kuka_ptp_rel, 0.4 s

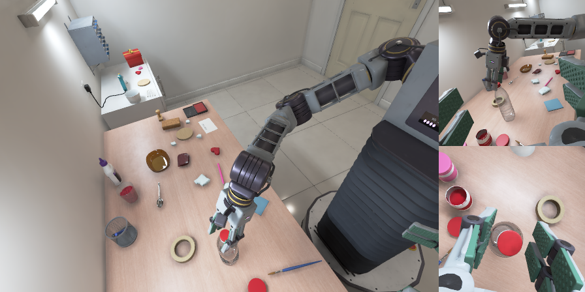R joints 66 16 -53 70 -136 85 26, 773 -70 969, 42 10 -90, 24 -97 1, 50. L joints -7 45 7 134 100 -42 139, 498 161 1102, 52 -85 -7, -85 -52 0, 112. Torso joints 328. Camera 812 146 1546, -20 -67 -72, -91 39 -10

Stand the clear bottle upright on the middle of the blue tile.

R: PTP_REL {A1 0.06, A2 -0.20, A3 -0.10, A4 -0.52, A5 0.01, A6 -0.23, A7 -0.17}
R: GRIP(27.0)
